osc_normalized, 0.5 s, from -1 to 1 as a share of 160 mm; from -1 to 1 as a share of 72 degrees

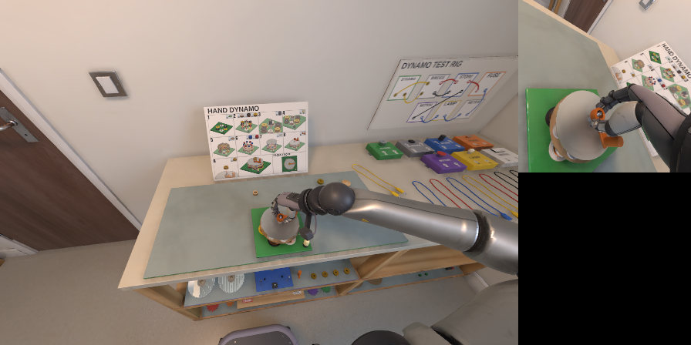R 408 -116 85, 1 12 -99, 80 60 8, 18, tips 11 24 105, 20 54 106, 6 55 105, -9 36 47. Base. Camera 132 -13 545, 72 -9 -69, -13 -99 0

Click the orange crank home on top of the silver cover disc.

[0.003, -0.005, -0.015, -0.069, -0.001, 0.000, 0.93, 0.000, 0.000, 0.000, 0.000, 0.000, 0.000, 0.000, 0.000, 0.000, 0.000, 0.000, 0.000, 0.000, 0.000, 0.000]
